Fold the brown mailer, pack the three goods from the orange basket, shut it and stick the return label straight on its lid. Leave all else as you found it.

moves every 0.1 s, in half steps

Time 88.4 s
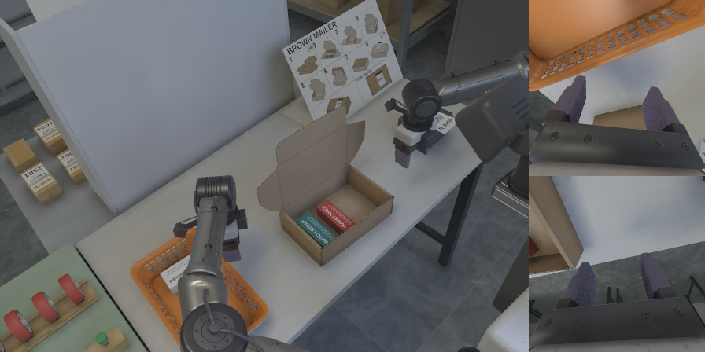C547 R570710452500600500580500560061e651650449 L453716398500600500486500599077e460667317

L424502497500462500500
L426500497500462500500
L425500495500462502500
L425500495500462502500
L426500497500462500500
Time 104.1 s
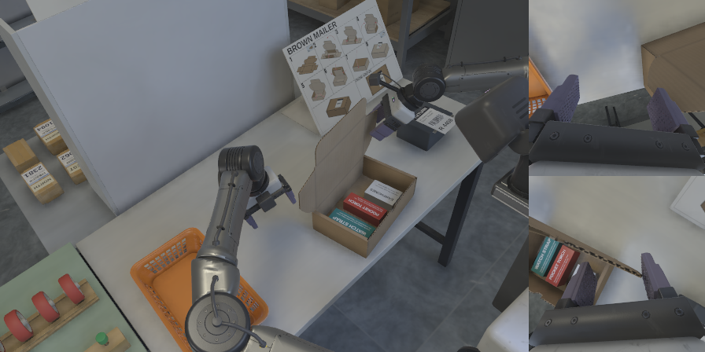C547 R550702475434575505508500600062e659660451 L481700408523597511587474541094e462668323

R501500488500500502500 L520502499
R511500479501500512500e528500494 L529504490
R522502474501500520500 L532504478500502500500
R526504470501500516500 L534506475
R522504470 L533506482
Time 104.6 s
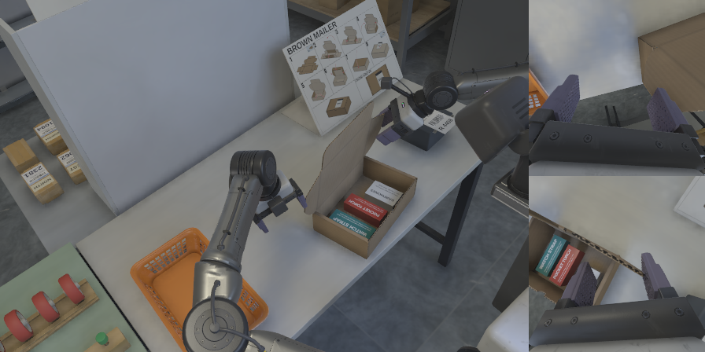C547 R554703470427568507509500600062e666661450 L488701405523597511588474540093e461668321

R514504473500500500500 L527504490e500492496
R508502473498498496500 L526502496
R503502480498498496500 L518502499
hold
hold
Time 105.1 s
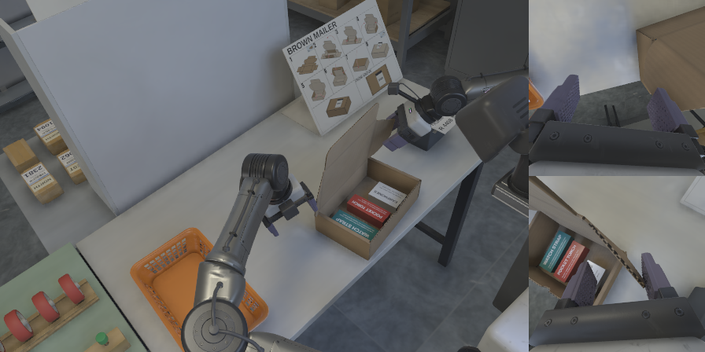C547 R556703465428569507509500600062e669660449 L493701403523597511588474540094e461667320

hold
R504502478500506502460 L518502497500502500500
R511504461500512504460 L534504494500504500500
R509506457500518504460 L542506495
R504506468498522502500e502502500 L540506501
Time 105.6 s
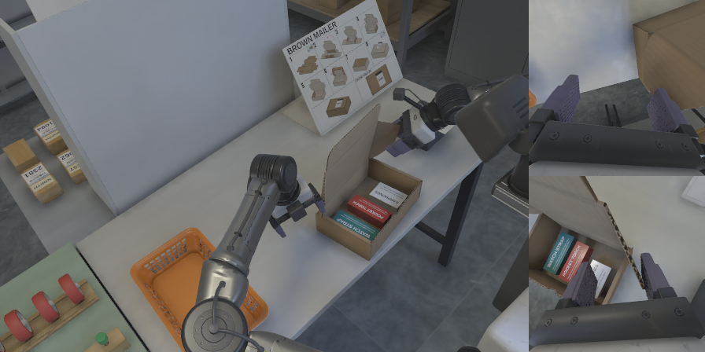C547 R558704460428568513517499599056e671658447 L498702402524597510589474539094e461667320

R497504480500528502460 L537502509
R493504488500532502460 L535498512
R493504492500532502462 L529498512
R493506492500532502500 L521500509
R496504494500532502500 L515500509
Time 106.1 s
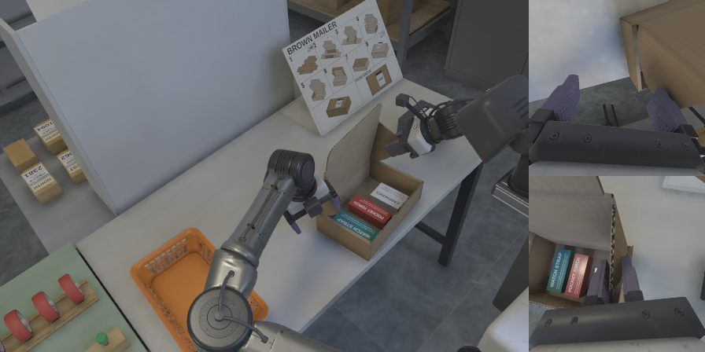C547 R557705457433566533544500590013e668659449 L506703404523597510589475539094e463666325

R496504500500532502500 L511500509
R496504500500532500500 L509500507
R498506500500530502500e468492504 L508502505
R506514496507520512500 L514508497
R511520491515508519500 L523514488
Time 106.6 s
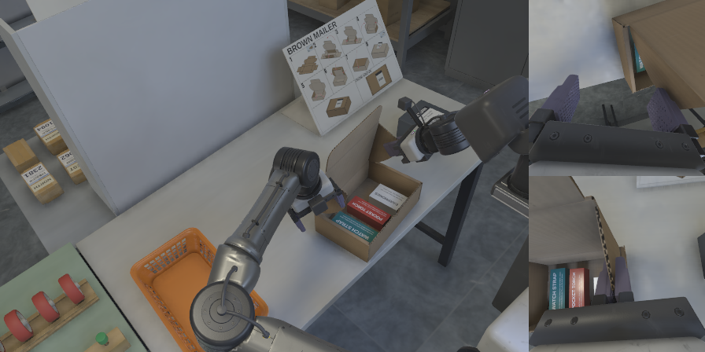C547 R557705456441562552566500575002e662659450 L508703406523597510589475539094e464667327

R515524489520502523500 L525520482
R515526487520500521500 L521522482e498500494
R513528489520500521500 L517522485
R511528489518498521500 L517522487
R509530489518498521500e504550504 L515526487
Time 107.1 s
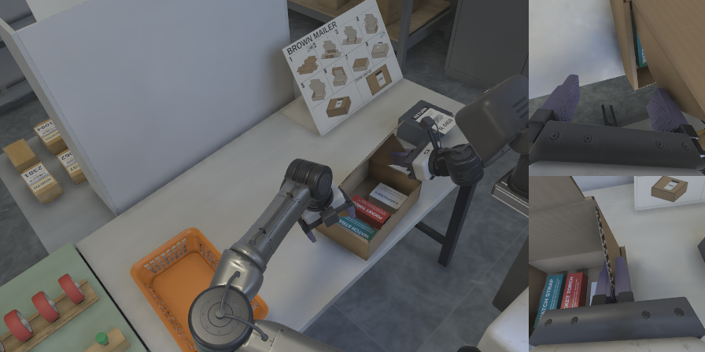C547 R560711454430535562566500575002e666673452 L514709401523597510589474539094e463668325

R509530489515498519500e500544502 L513524487
R505522492509498511500 L508516493
hold
hold
hold
hold
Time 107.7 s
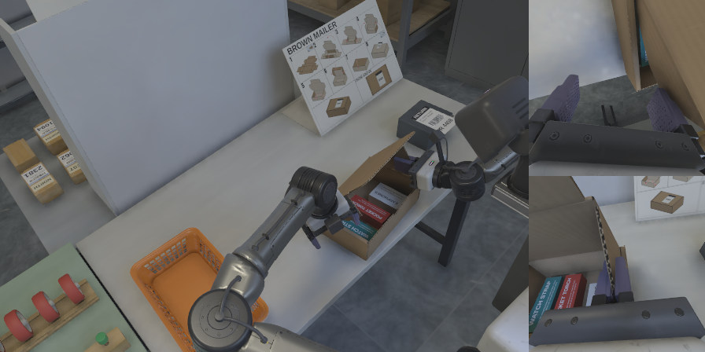C547 R561713453427521565567500575002e667679453 L516712400524597510589474538094e463670325

Re500498500 Le500496502
hold
R500510498e498494502 L500502500e500490502
Re496492502 Le500486502
Re494488502 Le498484502
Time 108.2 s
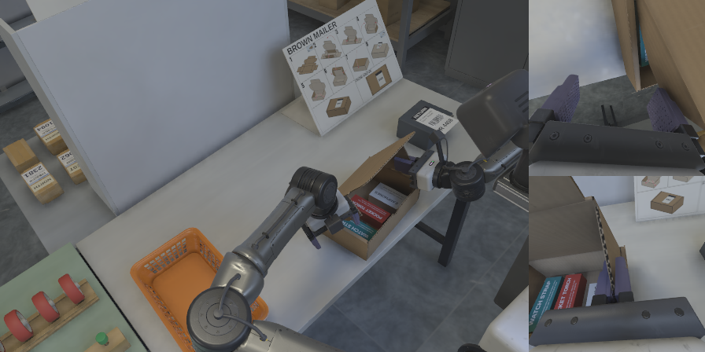C547 R561714453427521565566500575002e666678453 L516712400524597510589474538094e462667325

Re494486502 Le498486502
R500510498e492484503 Le498484502
Re492484503 Le498482504
Re492482503 Le498480504
Re490482503 Le498478502
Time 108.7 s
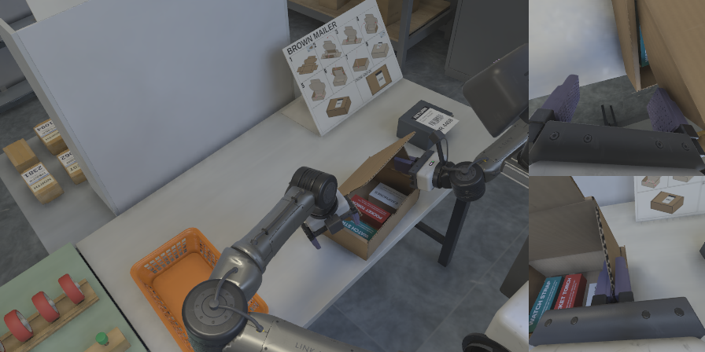C547 R561714453427521565566500575002e664674454 L516712400524597510589474539094e462663326

Re492484501 Le500480504
Re492484501 Le500482504
Re492484501 Le498482502
Re492484501 Le498484504
Re492482501 Le500478506
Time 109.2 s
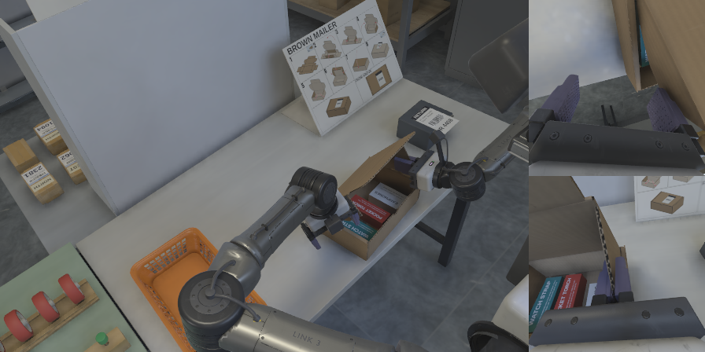C547 R561714453427521565566500575002e662669454 L516712400524597510589474539094e462658326

Re492482501 Le500480504
Re492486499 Le500484504
R500508498e492482499 Le500482504
Re490478499 Le502478504
Re490482499 Le502482504
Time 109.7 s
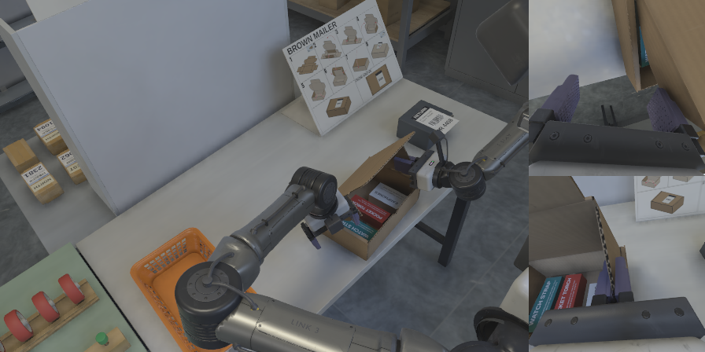C547 R561713453427521565566500575002e660665454 L516712400524597510589474539094e462653327

L502498500
Re498492500 L502498498e502494500
Le500494500
hold
hold
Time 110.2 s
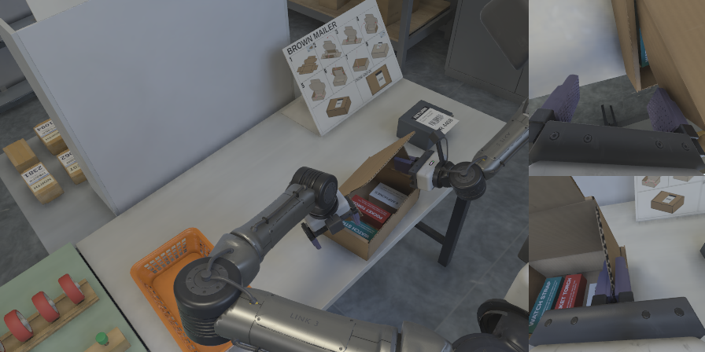C547 R561713453427521565566500575002e659663454 L516712400524597510589474539094e462651327

hold
hold
R502510496498500500500 L500502500502500504500
R502512496500498502500 L500500498504502506491
R502512496500498500500 L489478491504510504500
L477452488500520500500
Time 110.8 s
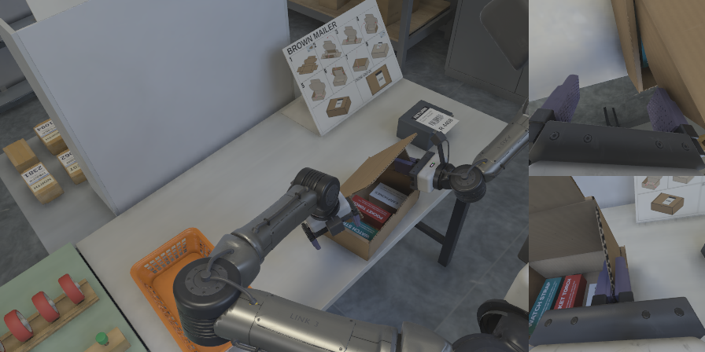C547 R562714452426518565566500575002e659664454 L515711399522597512590476535094e462650326

L476438496498528496500
L484438507498534496500
L491436515498538496500
L491438517498538496500
L489438517498538496500e509472519
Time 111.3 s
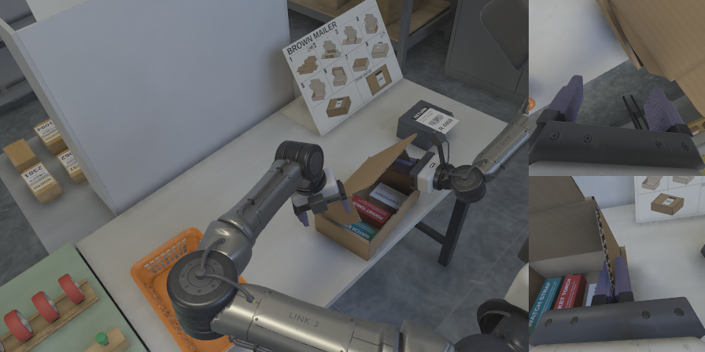C547 R561714452426518565566500575002e659665453 L511694401527596503596473506085e462644327

L493440517498538496500e512472523
L499446520498538496500e516478533
L510458527498538498500e521484541
L531474544498538498500e535490564
L552488560498538496500e548496581
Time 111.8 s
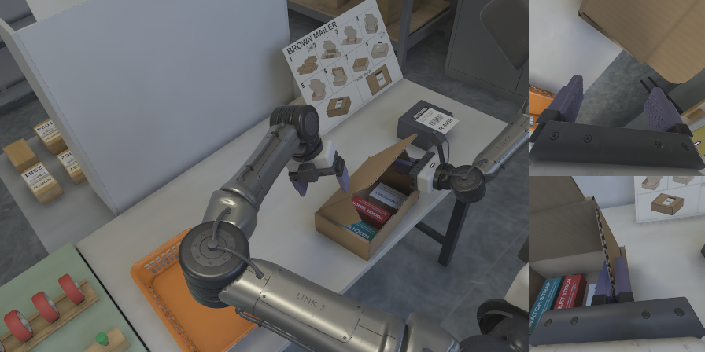C547 R561714452426518565566500575002e659665453 L511682407529595492592470476085e467639337

L565500570498538496500
L569506571500538498500
L569510571500538498500
L569512567498536496500
L566518551498530496500
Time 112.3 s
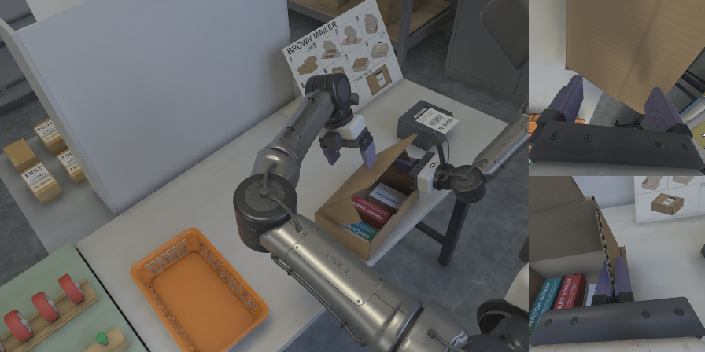C547 R561714452426518565566500575002e659665453 L531683427527594479576466444085e486641361

L558524528500522498500e551510542
L542532501
L529536484
L519542481502500500500
L515548483
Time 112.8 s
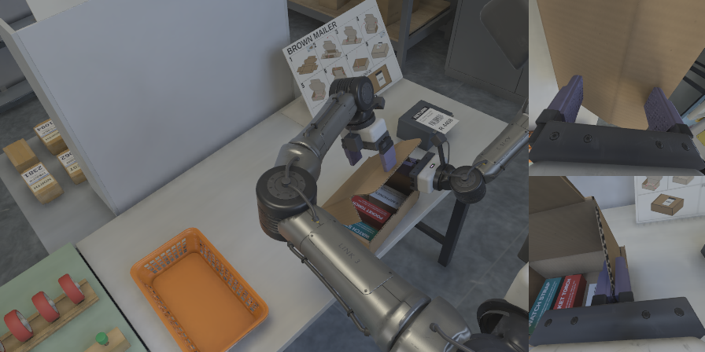C547 R562714452426517565566500575002e659665453 L542691429526594476569465437085e492645367

L505554492500500502500
L494556500
L485554509
R500504498496500496514 L479548514e506518506
L485532511
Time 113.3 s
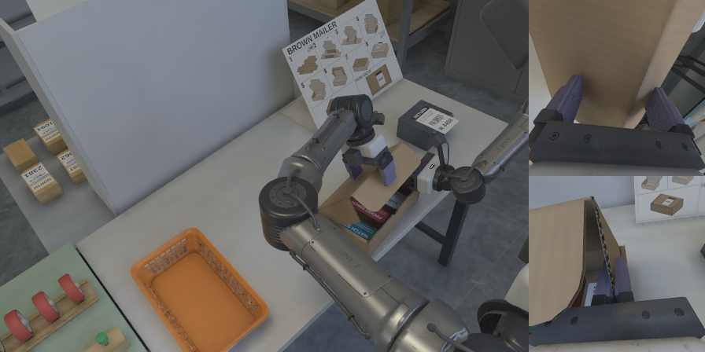C547 R561715452427517566567499574002e658665453 L541701429527593475568463436088e493652367

L487526509
hold
hold
L494518504506496506507
hold
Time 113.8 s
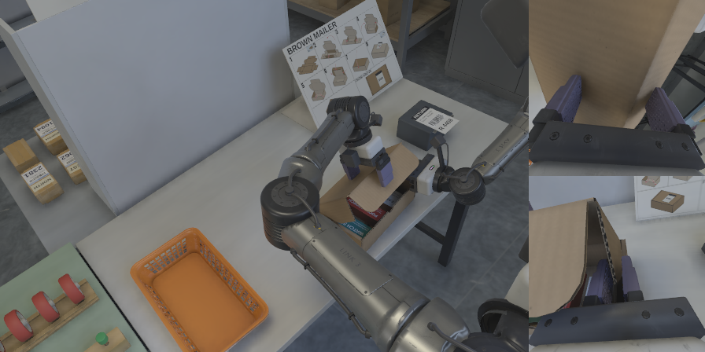C547 R562716452427519565566500575016e658665453 L540703429527593475567463436088e493652367

hold
hold
hold
R502492498
R519488485
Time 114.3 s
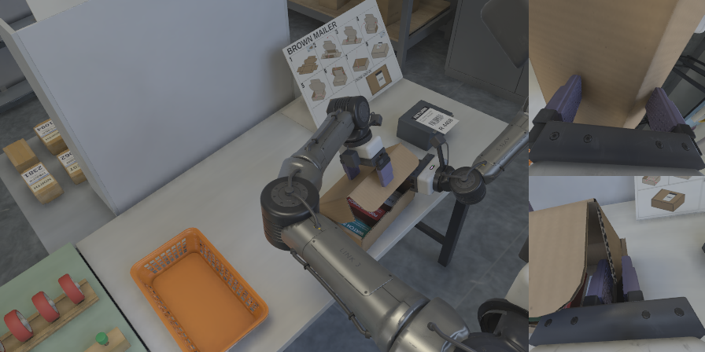C547 R562716452427519565566500575016e658665453 L541703430527593475568463436089e493652367

R538484471
R550486464
R552492470500500500514e557512484 L500506498500500502490
R552492504 L500510498507500508482
R555490542 L502518498515500515500
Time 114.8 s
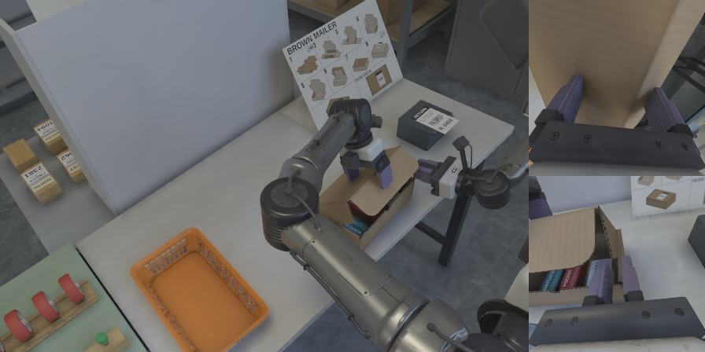C547 R574713446426519565566500575016e672666450 L540705430524595478569468436086e493652367

R551488567 L502522498517498519500
R543490575 L502522496518498521500
R536490578 L502522496518500521500
R529492574e537476483 L502520496517500517500e494484500
R517494547 L502512496511500511500e498486498
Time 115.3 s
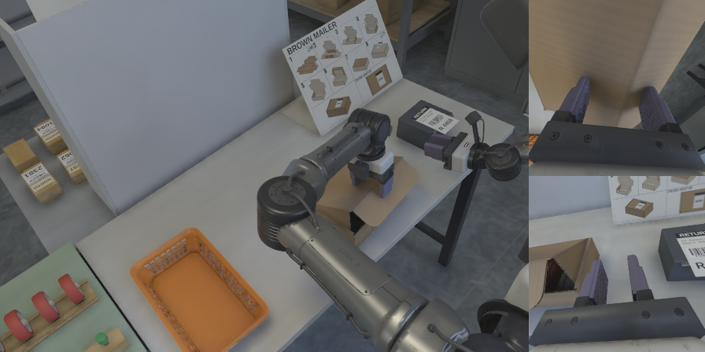C547 R585710465426519565566500575030e688659444 L542710428507600494573490433068e491650366

R505498520
L498502500
hold
hold
hold
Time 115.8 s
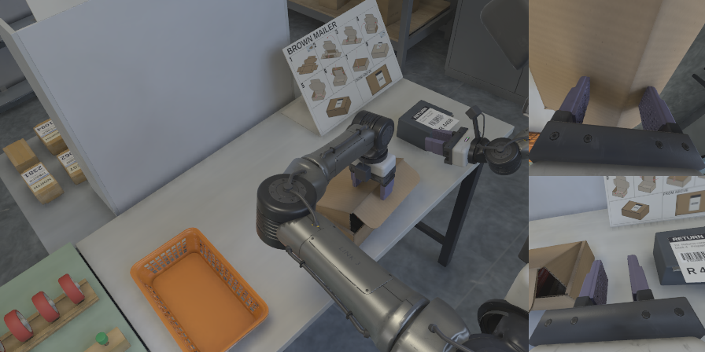C547 R586710467426519565566500575030e689658443 L542711428505600495573493432068e491649366

R477500512499488488470
R452500526498476478500
R440496534500472476500
R442498534500472476500
R446500532498472474500
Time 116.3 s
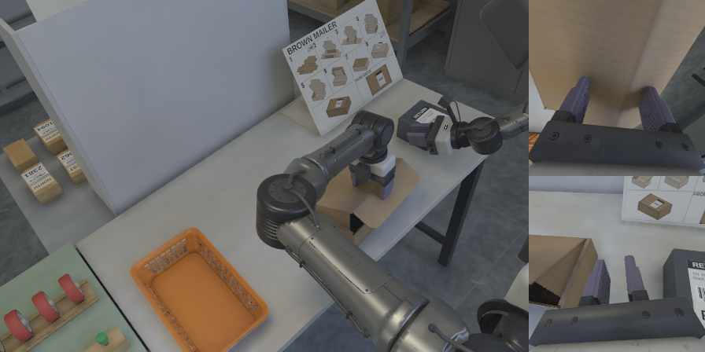C547 R573710474419534548548490587019e682653447 L541711428505600495573493432068e491649366

R446500530498472474500
R444500530498472474500
R444500532498472474500
R446498532500472474500
R448498532500472474500
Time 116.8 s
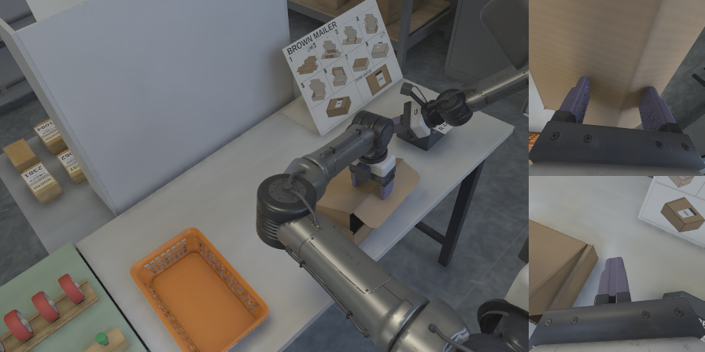C547 R559710483420554526520482596000e664640454 L542711428505600495573493432068e491649366

R448500528498472476500
R448502524498472476500
R449504518500472474500
R451506510500472474500
R452508499500472474500e413486492
